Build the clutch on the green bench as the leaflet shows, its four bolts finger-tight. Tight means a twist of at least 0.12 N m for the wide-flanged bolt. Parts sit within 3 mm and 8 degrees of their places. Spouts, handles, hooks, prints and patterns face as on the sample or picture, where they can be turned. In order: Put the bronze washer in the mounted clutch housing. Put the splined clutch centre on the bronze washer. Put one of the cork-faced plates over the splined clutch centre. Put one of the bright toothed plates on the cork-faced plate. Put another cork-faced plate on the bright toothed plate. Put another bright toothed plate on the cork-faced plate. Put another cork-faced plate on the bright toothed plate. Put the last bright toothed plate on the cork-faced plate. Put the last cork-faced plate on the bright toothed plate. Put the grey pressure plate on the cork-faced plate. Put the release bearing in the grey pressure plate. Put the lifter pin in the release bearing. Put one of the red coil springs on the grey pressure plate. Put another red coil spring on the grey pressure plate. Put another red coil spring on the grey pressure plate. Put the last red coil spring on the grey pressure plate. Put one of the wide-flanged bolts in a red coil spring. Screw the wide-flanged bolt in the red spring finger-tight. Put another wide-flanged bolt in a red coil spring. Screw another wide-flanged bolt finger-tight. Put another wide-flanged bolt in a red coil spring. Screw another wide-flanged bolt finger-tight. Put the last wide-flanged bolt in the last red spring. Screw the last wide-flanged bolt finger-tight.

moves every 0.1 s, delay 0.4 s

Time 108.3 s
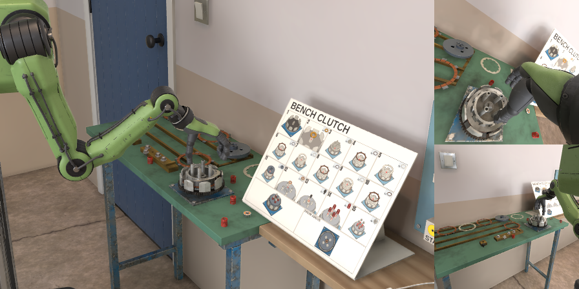C524 R497685654511599504596489526077t515495624i521587625m504587625r488588622e409677628

R500502499500500499500t500503500i500500501m500499500
R500500500t501509500i500496500m500498500
Rt501518498i500492499m500496499
R500501500t500499499i500502499m500502500
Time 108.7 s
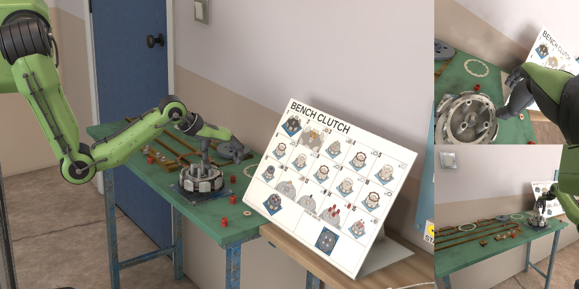C524 R506688650520598505596480521065t515505624i521584625m504585625r488585622e411677623

R501504500t499494500i500506500
R501509500
R501511501
R500511501
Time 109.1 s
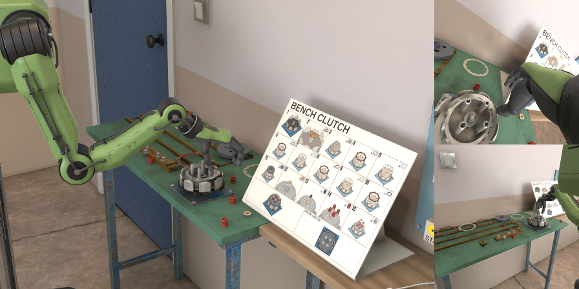C524 R507688650521598505596479521049t516515625i521578625m504581625r488585622e410677623

R500507500
R500503500
R500502500
R501503500
